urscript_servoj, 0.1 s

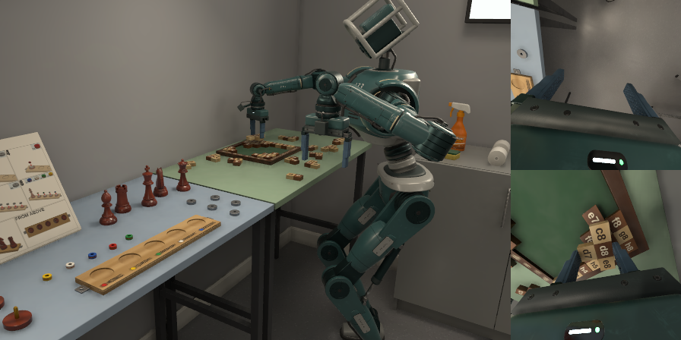R joints 91 65 -99 83 -89 83 -22, 486 -428 868, -1 0 -100, 64 -77 -1, 58. L joints 119 102 -93 125 -80 114 -95, 266 439 1012, 0 1 -100, -86 50 0, 110. Torso joints 344. Base. Camera 406 1660 1373, 4 -95 -31, -100 -5 2
servoj([1.5804, 1.1292, -1.7203, 1.4449, -1.5457, 1.4448, -0.3795]) # right
rq_move(120) # right
servoj([2.0761, 1.7823, -1.6270, 2.1851, -1.4006, 1.9914, -1.6573]) # left
rq_move(0) # left
set_torso([0.344])
set_base([0.000, 0.000, 0.0000])

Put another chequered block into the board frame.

servoj([1.5636, 0.9656, -1.7077, 1.2905, -1.5412, 1.4352, -0.5963]) # right
rq_move(145) # right
servoj([2.0771, 1.7823, -1.6260, 2.1852, -1.3996, 1.9922, -1.6567]) # left
set_base([0.000, 0.000, 0.0001])
